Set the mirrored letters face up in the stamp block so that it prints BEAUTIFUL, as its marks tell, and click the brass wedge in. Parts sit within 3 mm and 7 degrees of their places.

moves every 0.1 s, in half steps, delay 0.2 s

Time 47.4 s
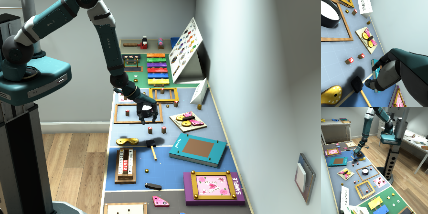C528 R490726644513596477588500547018t515524624i516570625m507544574e433590637

R484502645501470502500
R477500645500470500500
R469500642502470499500
R459500638502472499500
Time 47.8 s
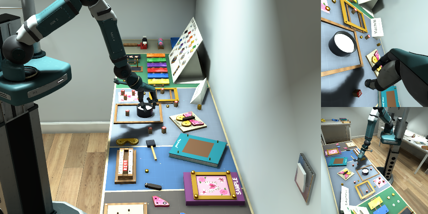C528 R489726673517597480576500565018t515524624i516570625m507544574e430592652

R454500637501472502500
R446500635501472502500
R438500633500472500500
R433500628502472499500
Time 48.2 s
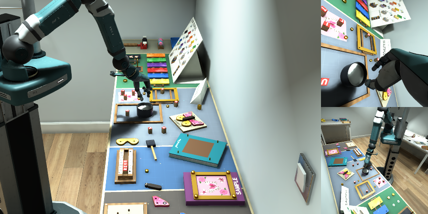C528 R481726700520597484561500579018t515524624i516570625m507544574e424594665

R426500625502472499500
R419504620501474502500
R416508615501474502500
R420528601501476502500
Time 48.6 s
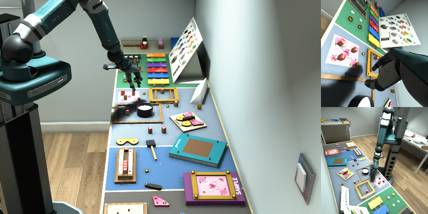C528 R468726726523597489545500590018t515524624i516570625m507544574e416597677

R426548584500480500500
R450558554500488500500
R475554526502494499500
R490536506
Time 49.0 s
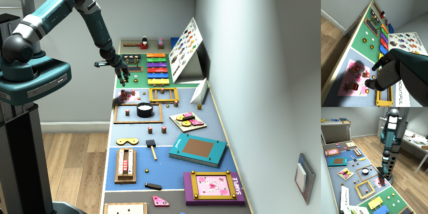C528 R453733745524597492530501595018t515524624i516570625m507544574e410605687

hold
R498500501
hold
R500502500t500505500i500495500
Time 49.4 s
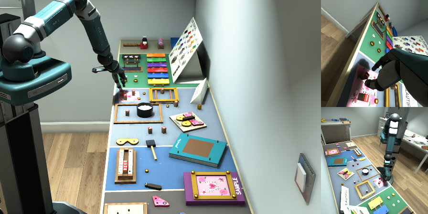C528 R451739747524597493529500596018t515524624i516570625m507544574e411608689

R500512500
R500524500
R502526499t500504500i500495500
R502520499t500504500i500495500
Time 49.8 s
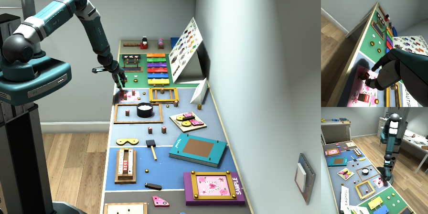C528 R451740747524597493529500596012t515528624i516566625m507544574e411610690

R500510500i500495500
Rt499504500i500495500
Rt499504500i500495500
R499500498t500501499i500498499
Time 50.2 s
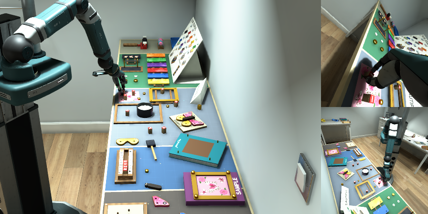C528 R452744747524597493529500596006t516531624i516561626m507544574e412613690

R499502498499492494500t501501499m500500499
R497504499497482486500m500500498
R495504499494472478500
R493504500495468471500
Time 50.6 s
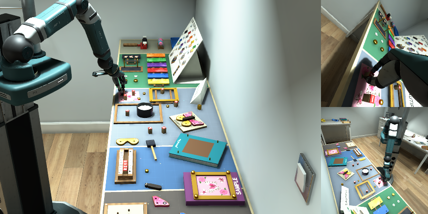C528 R452744747526596493527500596006t515531624i516560625m507544574e412613690

R495504499497470471500
R496504498499478478500
R497502499499488487500
hold
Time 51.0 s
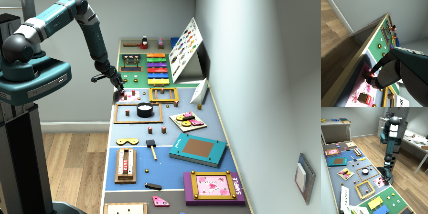C528 R451745747546589498505500600006t515531624i516560625m507544572e411614692

hold
R499500498
Rt500501500i500499500m500500499
R500502500
Rt500499500i500501500m500500501
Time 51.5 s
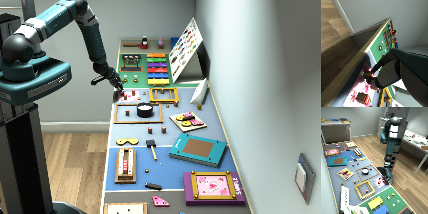C528 R451745747549587499502500600006t515531624i516560625m507544572e411615692

R500504500t500497500i500503500m500500501
Rt500495500i500506500
R500498500t500491500i500511500m500500501
R500492500t500493500
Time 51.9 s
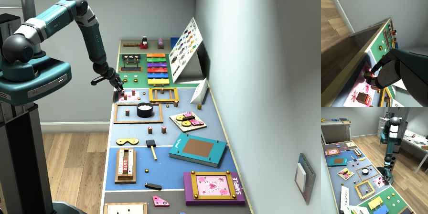C528 R451745747549587499502500600007t515530624i516561625m507544573e411615692

R499478498501502502500
R501468497504510507500
R505470497514526520500m499499501
R509480495523544533500
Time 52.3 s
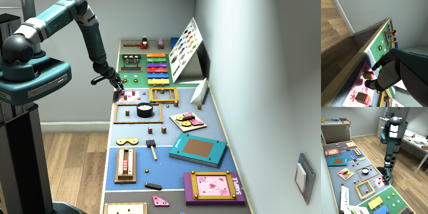C528 R451743746548588499503499600021t515522624i516571625m507544573e410612691

R509488492529556543500
R510492490533560546500
R509496488533562546500
R509498488533562546500
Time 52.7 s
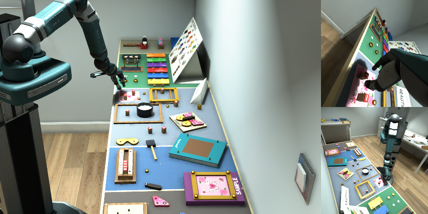C528 R452739746530595502530489595021t515522624i516572625m506543574e411609689

R512500489535562545500
R509502488537562544500
R508502486534558543500
R506502487532554539500
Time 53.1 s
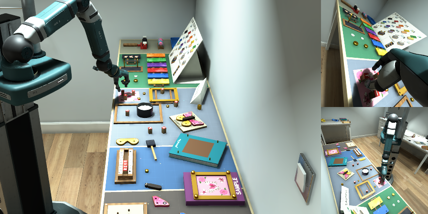C528 R452739744502598518571486569021t515522624i516572625m506543574e414609687

R506502490527542531500
R503502494519530521500
R501500495509516511500
hold
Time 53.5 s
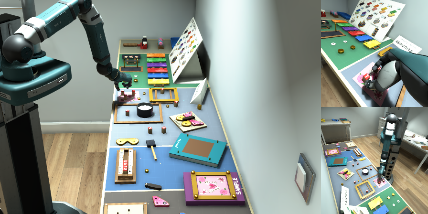C528 R453739743487589544594498534021t515522624i516572625m506543574e416611686

hold
hold
R497512506502500499500t500505500i499496500
R494522513503500501500
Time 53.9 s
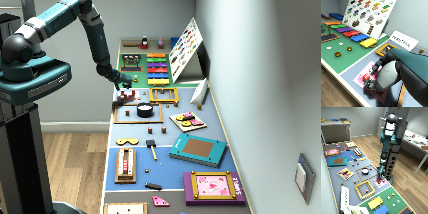C528 R453739742486587547596500529021t515522624i516572625m506543574e417611686

R494526513503500501500i500496500
R496520509t500504500i500495500
R498514504i500495500
Rt500503500i500495500
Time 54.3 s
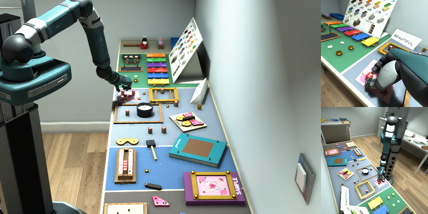C528 R452744745485586548596500529014t515527624i515568625m506543574e417615688

Rt500503500i500495500
Rt500504500i500495500
R500498500491492496500i501495500
R500498504480480493500t500504500i501494500
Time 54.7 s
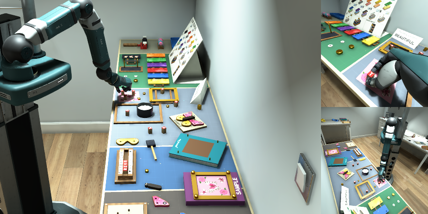C528 R452744745485586548596500530007t515530624i515562626m506543574e417616688

R500498507470466487500t500501500i500497499
R498498508464458481500i500498499m500500498
R498500508463452480500
R498500508465448476500
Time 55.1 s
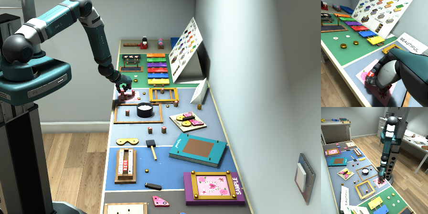C528 R452744745485595528587499549006t515531625i516559626m506543574e416614688

R497500506469446474500m500500498
R494500506472446472500
R494500506476446470500
R491500505479446468500
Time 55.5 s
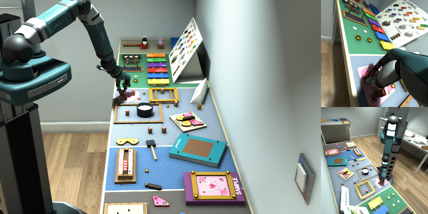C528 R452745746498600502564500577006t515530625i516559625m506543572e414613689

R492502502483446466500
R491502501485450465500
R494502501489458469500
R494502501493468476500
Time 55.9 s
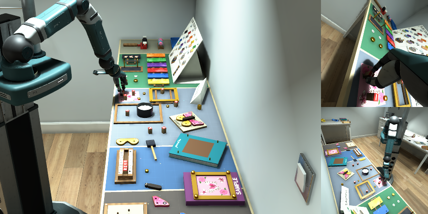C528 R452745746523597493531500595006t515530625i516559625m506543571e412613690

R496502500497482486500
hold
hold
R499476498
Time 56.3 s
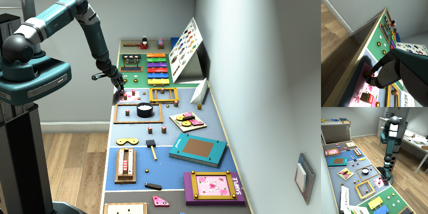C528 R451745746535593494516501599006t515530625i516559625m506543571e411614691

R502448496
R513416486502504499500
R526402469500508500500
R550414439500514500500
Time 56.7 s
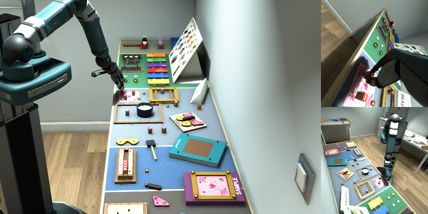C528 R452736745535593494517500599006t515530625i516559625m506543571e410606688

R570440414500522500500
R580472394500526500500
R579490385498526501500
R575498377498526501500
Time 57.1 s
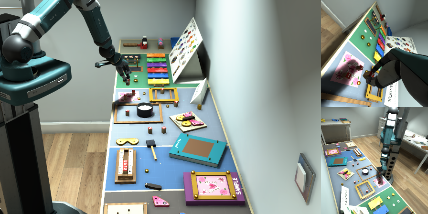C528 R464723730534593490530499595006t515530625i516559625m506543571e413594677

R570500372499528498500
R562500367499528498500
R557500366500528500500
R549500364500528500500
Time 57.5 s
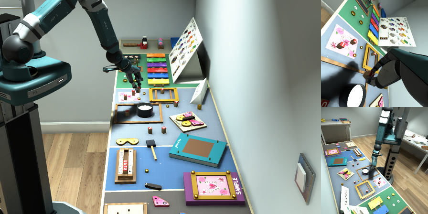C528 R477722705531593483548500588006t515530625i516559625m506543571e421591666

R542500361500530500500
R534500358498528501500
R527500358497528499500
R519500356499530498500
